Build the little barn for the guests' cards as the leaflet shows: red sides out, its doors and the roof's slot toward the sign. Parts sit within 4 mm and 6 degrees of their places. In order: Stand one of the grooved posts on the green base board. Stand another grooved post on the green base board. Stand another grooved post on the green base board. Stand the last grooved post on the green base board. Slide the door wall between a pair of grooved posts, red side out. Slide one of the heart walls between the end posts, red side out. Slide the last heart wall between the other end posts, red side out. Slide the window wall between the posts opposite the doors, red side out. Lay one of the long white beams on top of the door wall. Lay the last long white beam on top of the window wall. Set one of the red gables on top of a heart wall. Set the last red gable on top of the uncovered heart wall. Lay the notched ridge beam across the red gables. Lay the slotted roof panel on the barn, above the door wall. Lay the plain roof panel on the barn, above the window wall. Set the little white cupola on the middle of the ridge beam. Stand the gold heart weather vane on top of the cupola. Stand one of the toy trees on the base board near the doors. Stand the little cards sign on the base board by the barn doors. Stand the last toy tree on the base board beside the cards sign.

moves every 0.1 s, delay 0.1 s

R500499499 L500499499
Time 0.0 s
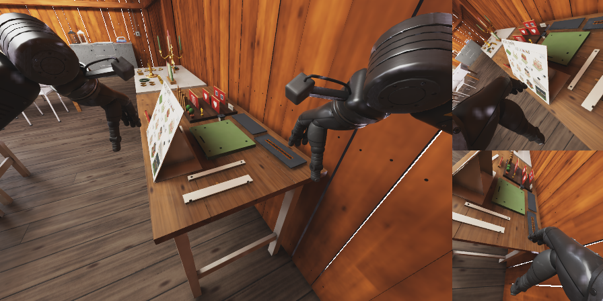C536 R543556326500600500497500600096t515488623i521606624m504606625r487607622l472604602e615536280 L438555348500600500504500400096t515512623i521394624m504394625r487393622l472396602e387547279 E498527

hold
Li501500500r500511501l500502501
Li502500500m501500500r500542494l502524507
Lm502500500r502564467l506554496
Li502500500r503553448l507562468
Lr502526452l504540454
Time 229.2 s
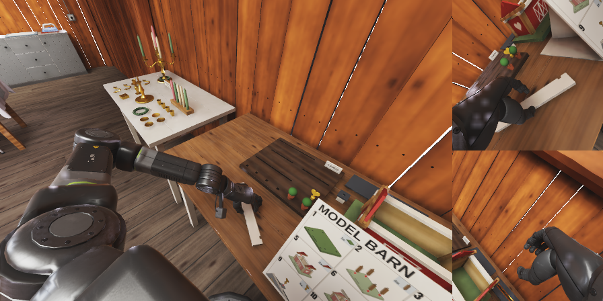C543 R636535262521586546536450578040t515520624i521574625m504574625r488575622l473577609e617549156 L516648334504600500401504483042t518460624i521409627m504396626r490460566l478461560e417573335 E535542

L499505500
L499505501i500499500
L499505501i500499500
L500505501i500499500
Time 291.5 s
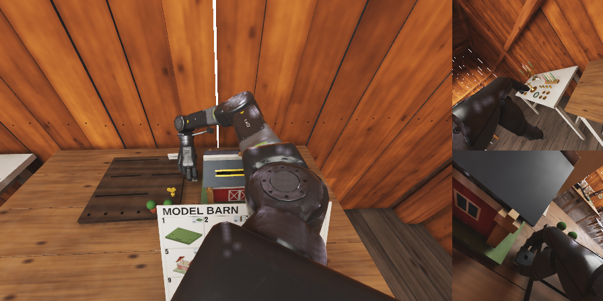C543 R467648377500600500510500400033t515524626i523572625m503572624r490540566l478539560e515563364 L369536192459587529570550449089t515506624i523403627m507401626r490460566l479461560e436552109 E436542

hold
hold
R500496500
R500491500
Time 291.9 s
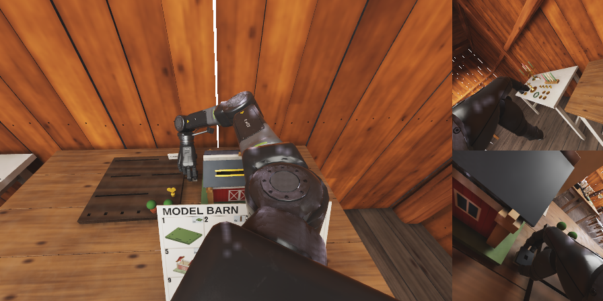C543 R467648377500600500510500400033t514524626i523572625m503572624r490540566l478539560e515563364 L369536192459587529570550449089t515506624i523403627m507401626r490460566l479461560e436552109 E436542

R500482500
R499475499500499500500
R495467494500494500500
R491463489500488499500
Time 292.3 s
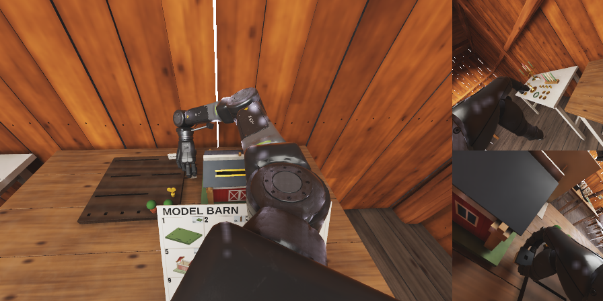C543 R466639377500600500512500401033t514524626i523572625m503572624r490540566l478539560e517560364 L369536192459587529570550449089t515506624i523403627m507401626r490460566l479461560e435552109 E436542

R484458483501481500500
R480455478501476500500
R477453474500472500500
R476452473500470499500e474480497
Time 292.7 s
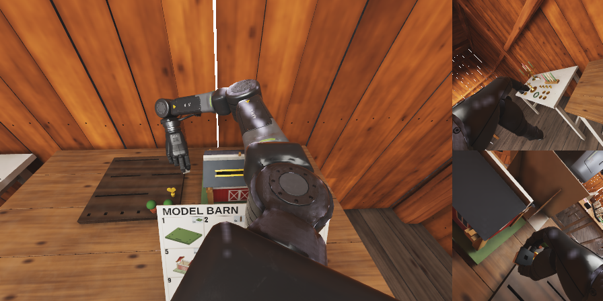C543 R459621369499600501542501409033t514524626i523572625m503572624r490540566l478539560e513553364 L369536192459587529570550449089t515506624i523403627m507401626r490460566l479461560e436552109 E436542

R476453473500470500500e472478496
R476452473500470500500e472476493
R477452473500470500500e470472491
R477453474501471500500e470464487
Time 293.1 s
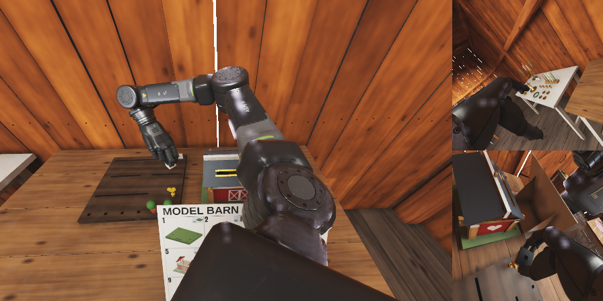C543 R451605359499600501572501431033t514524626i523572625m503572624r490540566l478539560e505546363 L369536192459587529570550449089t515506624i523403627m507401626r490460566l479461560e436552109 E436542

R478455475500472500500e471458483
R480459476500474500500e473461481
R485467482500480500500e480468483
R490479488500487500500e487480488
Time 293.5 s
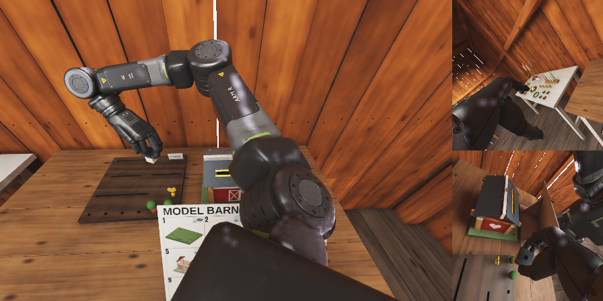C543 R442586349498600501594502465033t514524626i523572625m503572624r490540566l478539560e492528356 L369536192459587529570550449089t515506624i523403627m507401626r490460566l479461560e436552110 E436542

R496489495500493500500
hold
hold
hold
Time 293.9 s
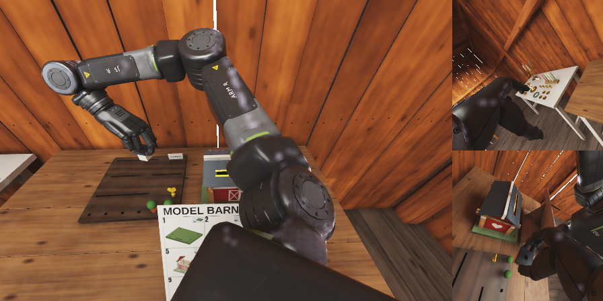C543 R440584347498600501596502471033t514524626i523572625m503572624r490540566l478539560e490526354 L369536192459587529570550449089t515506624i523403627m507401626r490460566l479461560e436552110 E436542

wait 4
R501500501
hold
hold
hold
B500500498
B500499490
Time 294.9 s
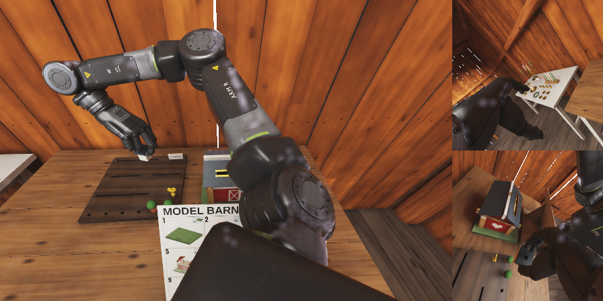C543 R440584347498600501596502471033t514524626i523572625m503572624r490540566l478539560e491526354 L369536192459587529570550449089t515506624i523403627m507401626r490460566l479461560e436552110 E436542

B500497479
R501500501 B500495467
B500494457
B500493448
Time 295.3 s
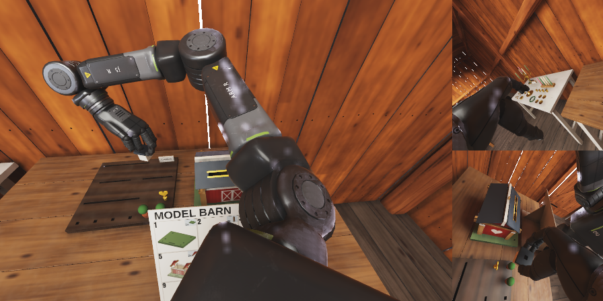C543 R440584348498600501596502471033t514524626i523572625m503572624r490540566l478539560e491526354 L369536192459587529570550450089t515506624i523403627m507401626r490460566l479461560e436552110 E436542

B500492440
B500491433
B500491428
B499490424
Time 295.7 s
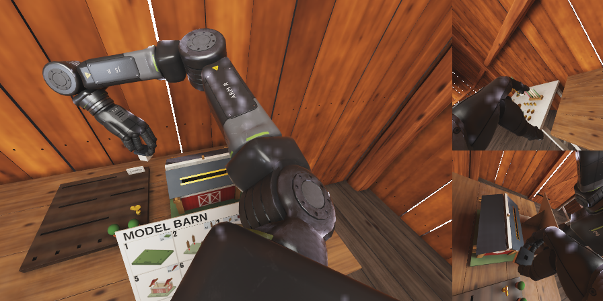C543 R440584347498600501596502471033t514524626i523572625m503572624r490540566l478539560e487526353 L369536192459587529570550449089t515506624i523403627m507401626r490460566l479461560e439552107 E436542

B499489422
B500489421
B500490423
B499490425
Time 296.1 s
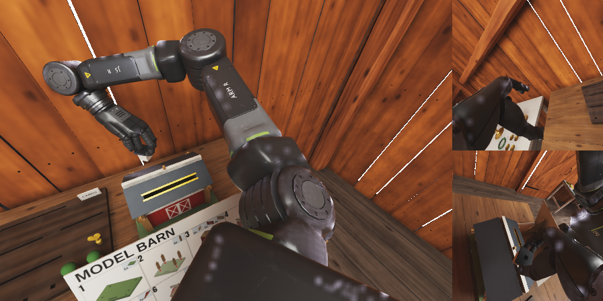C543 R440584347498600501596502471033t514524626i523572625m503572624r490540566l478539560e491526354 L369536192459587529570550449089t515506624i523403627m507401626r490460566l479461560e436552109 E436542

B499491429
B500492437
B500493444
B500494452
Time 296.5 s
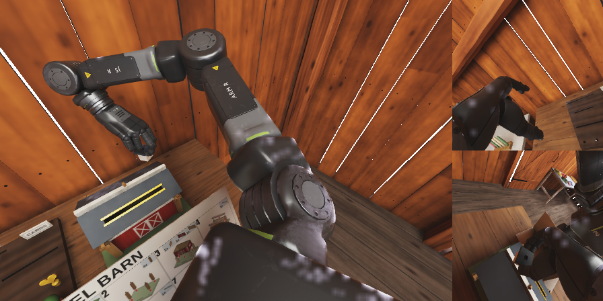C543 R440584347498600501596502471033t514524626i523572625m503572624r490540566l478539560e491526354 L369536192459587529570550449089t515506624i523403627m507401626r490460566l479461560e436552109 E436542

B500495462
B500496471
B500497483
hold
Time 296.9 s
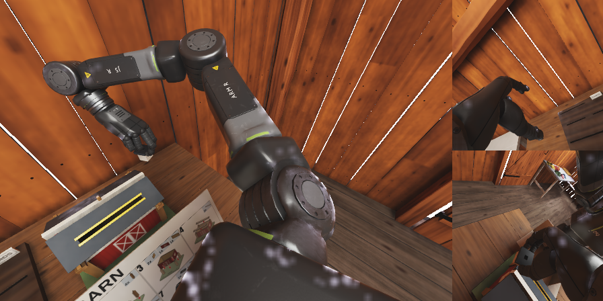C543 R440584347498600501596502471033t514524626i523572625m503572624r490540566l478539560e491526354 L369536192459587529570550449089t515506624i523403627m507401626r490460566l479461560e436552109 E436542

hold
hold
hold
hold
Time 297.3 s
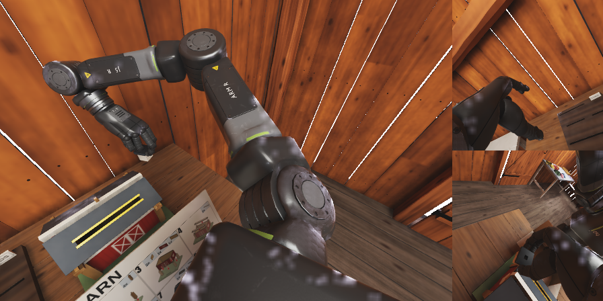C543 R440584347498600501596502471033t514524626i523572625m503572624r490540566l478539560e491526354 L369536192459587529570550449089t515506624i523403627m507401626r490460566l479461560e436552110 E436542

hold
R498500497500496500500
R494500493500492500500
R488500486500484501500e486494491
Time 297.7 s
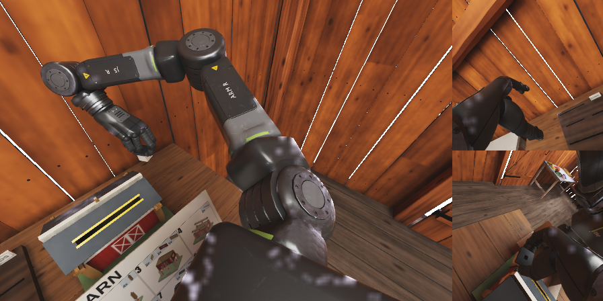C543 R440584346498600501597502474033t514524626i523572625m503572624r490540566l478539560e490526354 L369536192459587529570550449089t515506624i523403627m507401626r490460566l479461560e436552109 E436542

R483500481500478501500e480487484
R479500476500474501500e476487481
R478500475500472501500e476492482
R478500474500471501500e477492481
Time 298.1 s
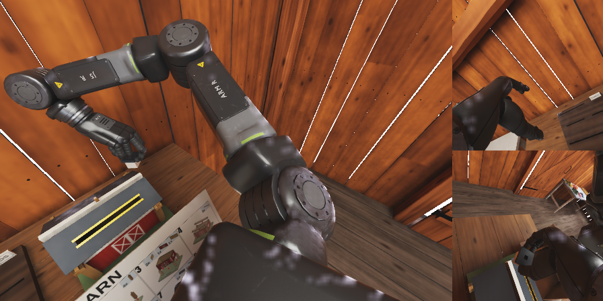C543 R432584339497600500600503504033t514524626i523572625m503572624r490540566l478539560e483523348 L369536192459587529570550449089t515506624i523403627m507401626r490460566l479461560e436552110 E436542

R478501475499471501500e478487477
R478501475499471501500e479488477
R479501475500471501500e481493480
R479501475500471501500e482497482
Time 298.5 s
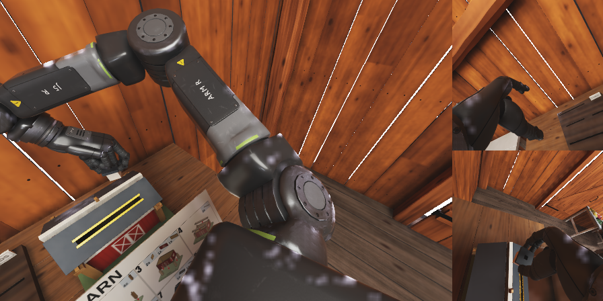C543 R422585327496600498588504548033t514524626i523572625m503572624r490540566l478539560e472518338 L369536192459587529570550449089t515506624i523403627m507401626r490460566l479461560e436552110 E436542

R479502476500473501500e484498483
R482505480499477501500
R487508484499481501500
R493509491499488501500
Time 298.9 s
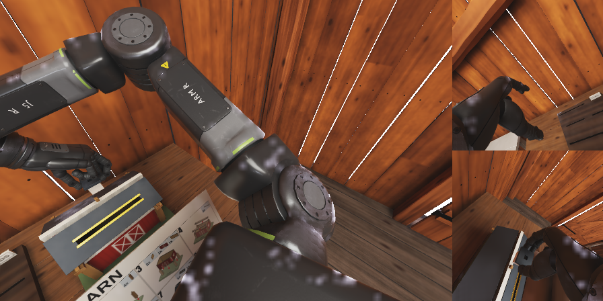C543 R415587319496600497570505572033t514524626i523572625m503572624r490540566l478539560e468518334 L369536192459587529570550450089t515506624i523403627m507401626r490460566l479461560e436552110 E436542

R497508496500494500500
hold
hold
hold
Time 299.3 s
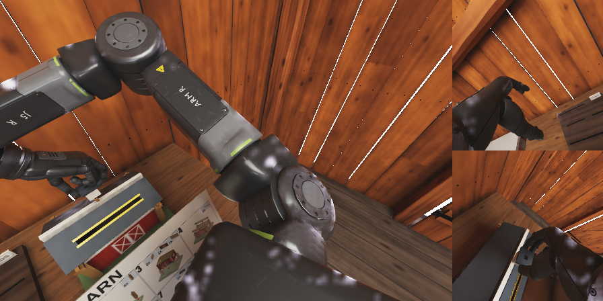C543 R414590317497600496564505577033t514524626i523572625m503572624r490540566l478539560e466519332 L369536192459587529570550449089t515506624i523403627m507401626r490460566l479461560e436552110 E436542

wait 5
E508501
E529502
E561504
E594507
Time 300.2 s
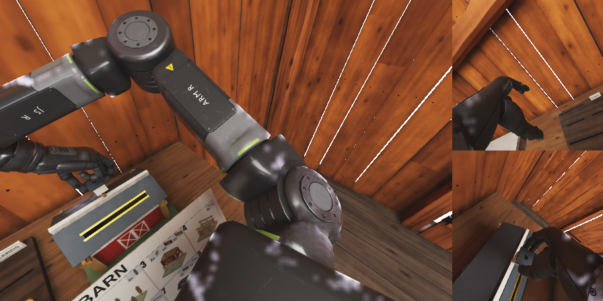C543 R423589326496600497571505570033t514524626i523572625m503572624r490540566l478539560e476519336 L366536206462587533565550442089t515506624i523403627m507401626r490460566l479461560e424552117 E442542

E622509
E638510
E640510
E629509
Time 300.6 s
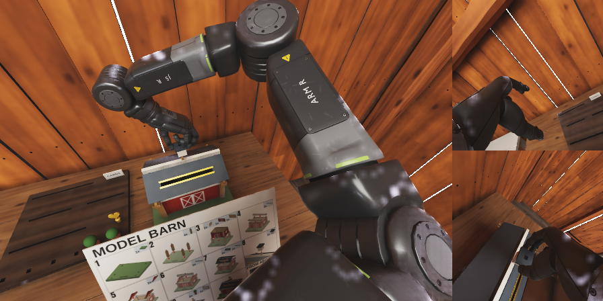C546 R476589352495600499595505529033t514524626i523572625m503572624r490540566l478539560e527518336 L370535272482587547531550419089t515506624i523403627m507401626r490460566l479461560e380551166 E469544

E607507
E573505
hold
hold
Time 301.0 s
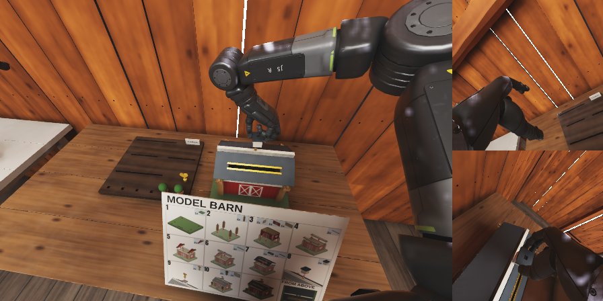C548 R531588351495600501599505484033t514524626i523572625m503572624r490540566l478539560e571518314 L401535326504587550492550414089t515506624i523403627m507401626r490460566l479461560e364550226 E495546

hold
hold
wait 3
R502500499500501501500
R502502500501502501500
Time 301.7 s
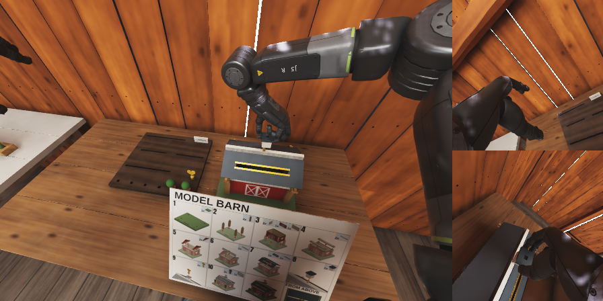C548 R533588350495600501598505482033t514524626i523572625m503572624r490540566l478539560e572518313 L403535328505587550491550414089t515506624i523403627m507401626r490460566l479461560e364550229 E496546

R501504500501503501500
R501505500501503501500
R501505499501502502500
R501504499501501501500
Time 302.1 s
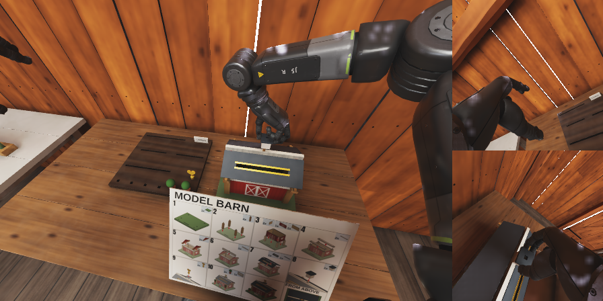C548 R533590351494600502597507479033t514524626i523572625m503572624r490540566l478539560e573518313 L403535328505587550491550414089t515506624i523403627m507401626r490460566l479461560e364550229 E496546

R501504499
R501504500
R501504500
R501504500
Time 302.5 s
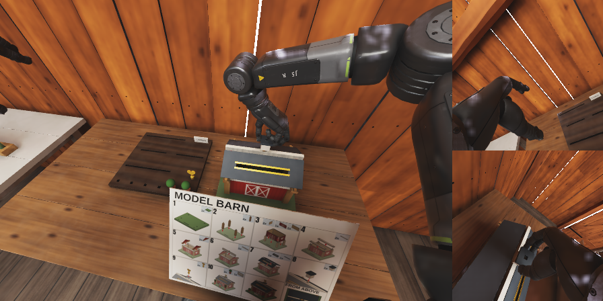C548 R533592351493600503597507478033t514524626i523572625m503572624r490540566l478539560e573519313 L403535328505587550491550414089t515506624i523403627m507401626r490460566l479461560e364550229 E496546

R501505499
R501505499
R501505499
R501505500
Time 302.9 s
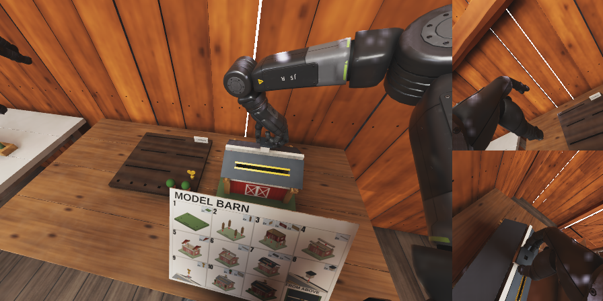C548 R533594350493600503597508478033t514524626i523572625m503572624r490540566l478539560e573520314 L403535328505587550491550414089t515506624i523403627m507401626r490460566l479461560e364550229 E496546

R501504500
hold
R502500499
hold
hold
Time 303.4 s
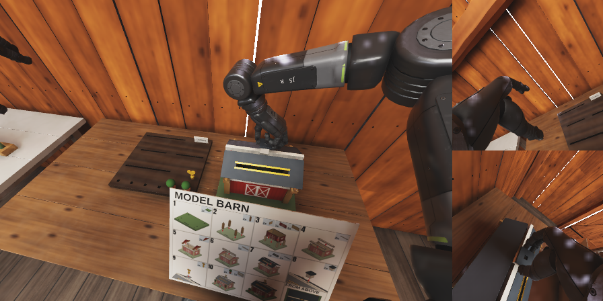C548 R533595351493600503597507478033t514524626i523572625m503572624r490540566l478539560e573521314 L403535328505587550491550414089t515506624i523403627m507401626r490460566l479461560e364550229 E496546

Rt500513498i500494499m500494499 L506505501499500500500t500497500m500502500
Rt500504500i500498500m500498500 L512513504498500500500t500491500i500501499m500508500
Rt500499500i500501500m500501500 L520525508496501501500t500488500i500505499m500511500
R501499500i500502500 L527535511494501501500t500489500m500511500
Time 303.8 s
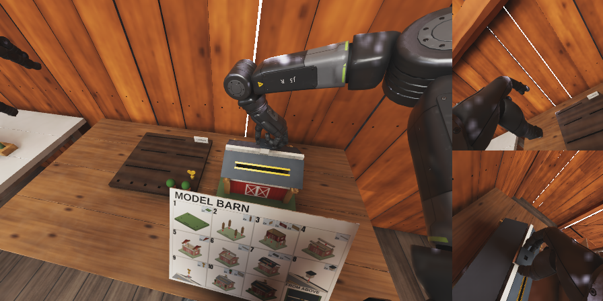C548 R534595351493600503597507478034t514523626i523572625m503572624r490540566l478539560e573521314 L405538329505587548491548413080t515500625i523405627m506405626r490460566l479461560e364550229 E496546

R501496500t500499500i500503500m500502500 L532543513492501501500t500489500i501502498m500512500
R501490500t500499499i500503500m500503500 L535546514492501501500t500489500i501505499m500512500
R501481499t500494499i500506500m500506500 L535547514492501501500t500490500i500509499m500512500
R503475499500498500500t501489498i500509500m501510500 L535547514493501501500t500490500i500510500m500512500
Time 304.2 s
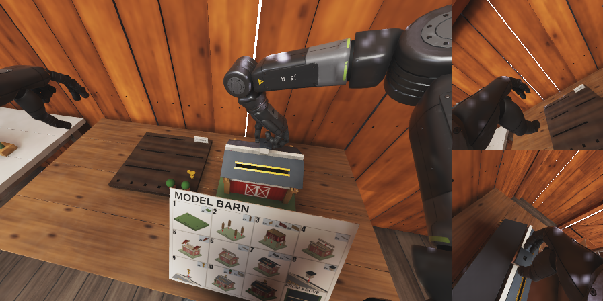C548 R533592350493600503597507478041t514520626i523576625m503576624r490540566l478539560e573520313 L419558335504593537488538408053t515485625i524413626m506422626r490460566l479461560e364544237 E496546

R508471498500492498500t501492499i500507500m502508501 L535546514493501501500t500491500i500510500m500512500e506481533
R514471497499486496500t501496499i501502500m502503501 L536546514492501501500t500491500i500512500m500506500e509479539
R520471496500479494500i501498500m502499501 L536546514492501501500t500497500i500512500m500504500e513481544
R524473494500474492500t500501500m501496500 L535547514492501501500t500497500i500511500e516487547
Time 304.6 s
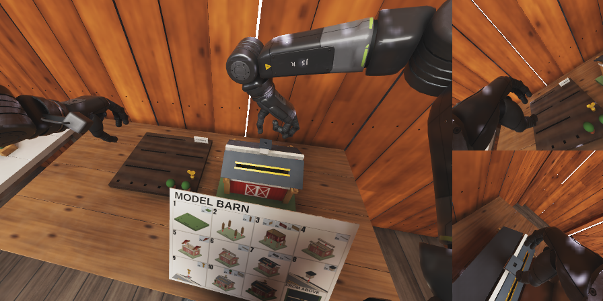C548 R537582350496600502600504492055t515512624i523582625m505583625r490540566l478539560e576515310 L431575340504596528487528405033t515476625i524425626m506432626r490460566l479461560e366538248 E496546

R526473493501471491500e523479479 L535547514493501501500t500497500i500506500e519492549
R527473493501471491500t500501500e526480477 L535547513493501501500t500497499i500501499m500502499
R527473493502471491500 L534547513492500501500t501491498i500503499m500505498r500500498l500500498
R527474493503471492500 L534546514492500501500t500499500i500501500m500501500r499500500l500500499
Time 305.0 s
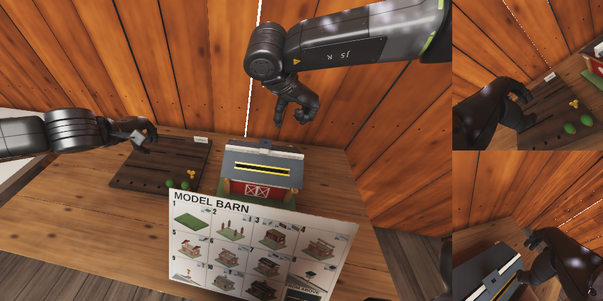C548 R549570348508600505593490535051t515514624i524580625m506580625r490540566l478539560e588506300 L446597346502599516485516402023t515472624i524432625m506435625r490460566l479461560e376535273 E496546

R527474492504470492500 L535546514493501501500r499500500l501500500
R528473492505470492500 L535546514493501501500m500497501r500500501l500500501e534514545
R527473492506471493500 L533545513493501501500e536515541
R527473491506471494500 L530544512494501501500m500499500
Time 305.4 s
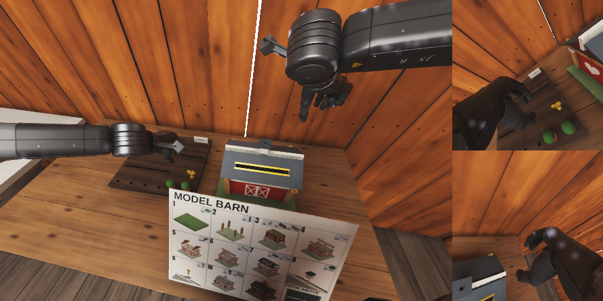C548 R558561346514598514573480565051t515514624i524580625m506580625r490540566l478539560e600504290 L458614351501600506484507401023t515472624i524433625m506434625r490460566l479461559e386539287 E496546

R528474491507471495500 L523541508495501501500
R527474491507470495500 L515535506
R528474492508470496500e551550454 L507525502499500500500
R527473492508470496500e545559456 L502515500
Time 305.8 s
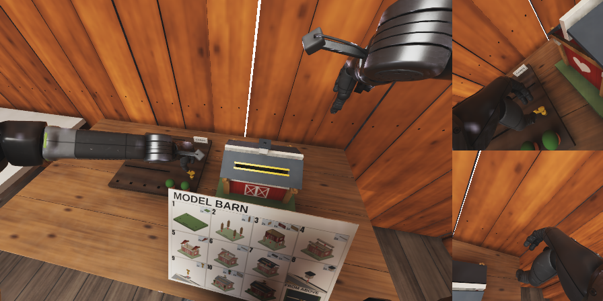C548 R568551343512595529540469586051t515514624i524580625m506580625r490540566l478539560e620512273 L466630354500600500483500401024t515472624i524433626m506433625r490460566l478461560e396546298 E496546

R528473492509471497500e537566458 L499506499
R528473492509471498500
R528476493508472499500
R526477494508474500500
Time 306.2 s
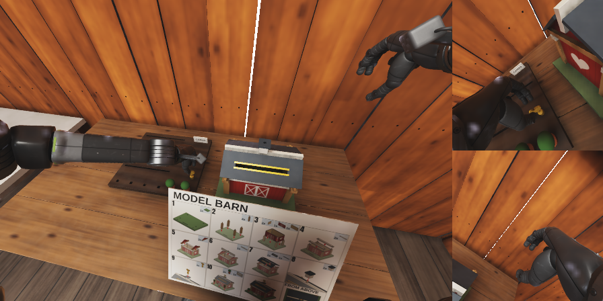C548 R579540341500590543503457590051t515514624i524580625m506580625r490540566l478539560e635536256 L466633354500600500483500401024t515472624i524433626m506433625r490460566l478461560e397549299 E496546

R519482495507480500500
R512486496505486500500
R505492498 L498500500
R501497499501497500500
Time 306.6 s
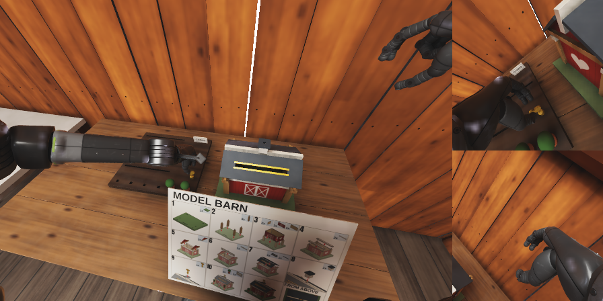C548 R586534340488587549481450584051t515514624i524580625m506580625r490540566l478539560e638550248 L466633354500600500483500401024t515472624i524433626m506433625r490460566l478461560e397549299 E496546

hold
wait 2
R499499500
hold
L499498498
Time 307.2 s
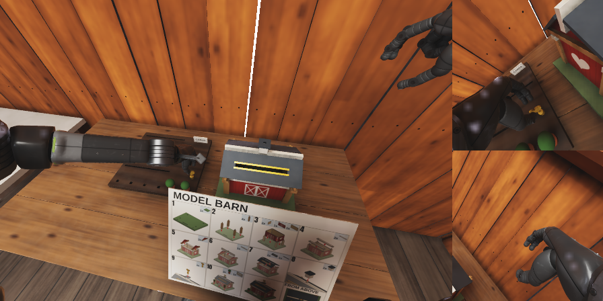C548 R587534340488586549480450584051t515514624i524580625m506580625r490540566l478539560e638551247 L466633354500600500483500401024t515472624i524433626m506433625r490460566l478461560e397549299 E496546

hold
hold
hold
L499502500
L498506501
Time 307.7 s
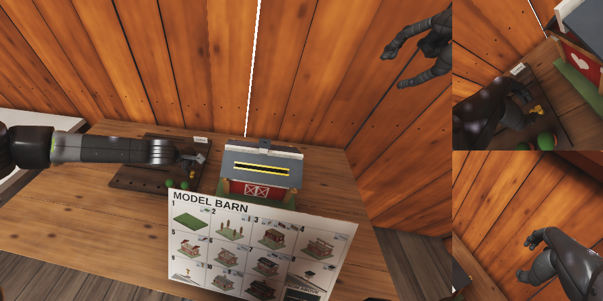C548 R587534340488586549480450584051t515514624i524580625m506580625r490540566l478539560e638551247 L466632354500600500483500401024t515472624i524433626m506433625r490460566l478461560e397549299 E496546

L498512501e503506502
L498516501e504506503
L499516500e504507503
L499513500e503509502
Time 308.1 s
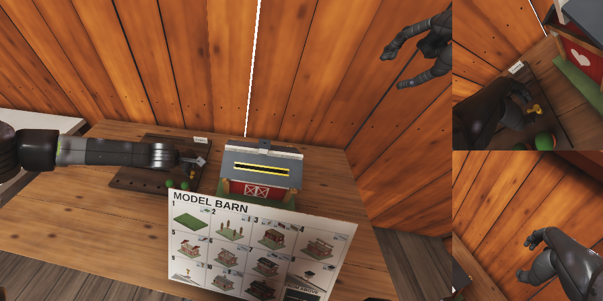C548 R587534340488586549480450584051t515514624i524580625m506580625r490540566l478539560e638551247 L466637354500600500483500401024t515472624i524433626m506433625r490460566l478461560e398551299 E496546

R499498499 L499506500
hold
hold
hold
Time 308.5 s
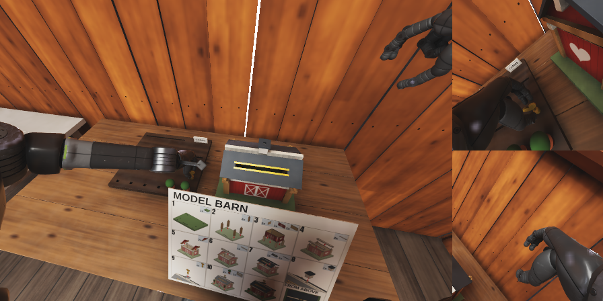C548 R587534340488586549480450584051t515514624i524580625m506580625r490540566l478539560e638551247 L466640354500600500483500401024t515472624i524433626m506433625r490460566l478461560e399554300 E496546

Lt501490500i498504501m498505500
Lt501488499i498508498m498508497
Lt501488498i498508498m498508497
Lt502486496i499508497m499508496
Lt502489497i499508497m500508496
